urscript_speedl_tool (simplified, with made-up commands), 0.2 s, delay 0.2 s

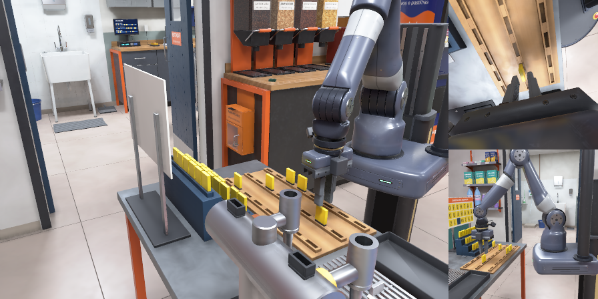R 227 398 723, 0 100 0, 87 0 49, 20. Base. Camera 1281, 0 35 94, 100 1 0

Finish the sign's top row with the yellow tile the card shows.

speedl(in_tool([-0.001, -0.002, 0.066, 0.00, 0.00, 0.04]), a=5)
rq_move(209)
set_base([0.000, 0.000, 0.00])
